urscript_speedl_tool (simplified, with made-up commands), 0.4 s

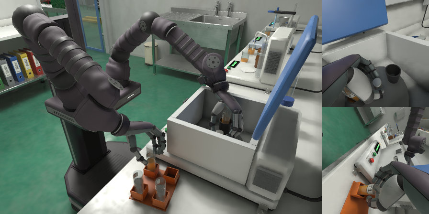R -40 511 514, 39 89 -23, 59 -5 80, 40, tips 15 15 139, 21 70 140, 4 70 140, -12 68 136, -27 71 121. L 203 494 609, -25 91 -31, -75 2 66, 34, tips 15 -18 139, 21 -67 140, 4 -68 140, -12 -68 136, -27 -71 121. Camera 591, -1 53 85, 100 1 0

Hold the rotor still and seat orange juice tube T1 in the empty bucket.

right: speedl(in_tool([0.001, -0.001, 0.000, 0.00, 0.00, 0.00]), a=5)
right: rq_move(213)
right: set_thumb([0.000, 0.018, 0.002])
right: set_index([0.000, -0.026, 0.002])
right: set_middle([0.000, -0.029, 0.002])
right: set_ring([0.000, -0.027, 0.000])
right: set_little([0.000, -0.027, 0.000])
left: speedl(in_tool([0.000, 0.000, 0.000, 0.00, 0.00, 0.00]), a=5)
left: rq_move(196)
left: set_thumb([0.000, -0.001, 0.004])
left: set_index([0.000, 0.005, 0.004])
left: set_middle([0.000, 0.008, 0.004])
left: set_ring([0.000, 0.013, 0.000])
left: set_little([0.000, 0.012, 0.000])
